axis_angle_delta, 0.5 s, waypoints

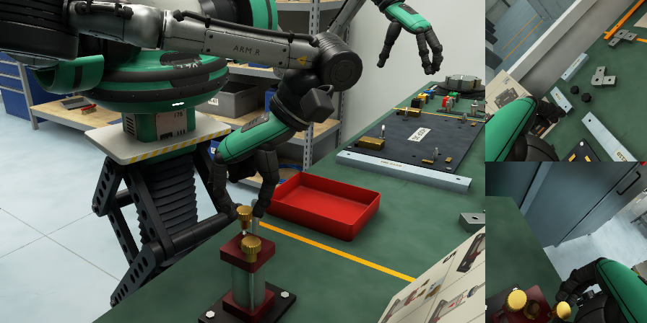R 412 -124 155, 0 0 -100, -76 -65 0, 19, tips 15 31 124, 24 63 125, 7 65 125, -10 43 57, -22 42 51. L 315 447 258, 1 0 -100, -100 0 -1, 96, tips 15 12 123, 21 -106 124, 4 -106 125, -12 -107 122, -28 -104 102. Base. Camera 777 -443 435, -69 60 -40, 66 75 -2

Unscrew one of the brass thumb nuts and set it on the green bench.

right position: 0.2 3.0 1.4; rotation: 0.01 0.00 -1.00 40.7; gripper: 0.3; thumb: 0.1 0.7 -0.2; index: 0.0 -0.2 0.0; middle: -0.1 -0.5 -0.1; ring: 0.0 0.0 0.0; little: 0.0 0.0 0.0
left position: 0.0 0.0 0.0
base: 0.0 0.0 0.0
